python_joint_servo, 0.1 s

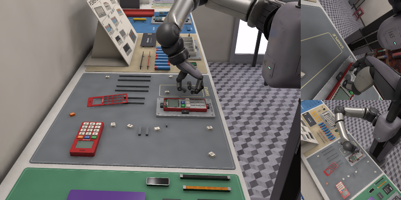R joints 106 37 69 113 127 78 64, 344 -29 38, 15 13 -98, -99 3 -15, 5, tips 14 27 90, 15 53 92, 5 36 62, -8 34 55. Torso joints 725. Base. Camera 417 764 473, 5 -86 -50, -100 -6 -1
arm.servo_j([1.848, 0.638, 1.199, 1.975, 2.224, 1.355, 1.119])
arm.gripper.move(0.005)
arm.move_thumb(0.014, 0.027, 0.090)
arm.move_index(0.015, 0.053, 0.092)
arm.move_middle(0.005, 0.036, 0.062)
arm.move_ring(-0.008, 0.034, 0.055)
torso.move(0.725)
base.move(0.000, 0.000, 0.000)

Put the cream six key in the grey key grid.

arm.servo_j([1.890, 0.819, 1.147, 2.007, 2.240, 1.420, 1.125])
arm.move_index(0.014, 0.053, 0.092)
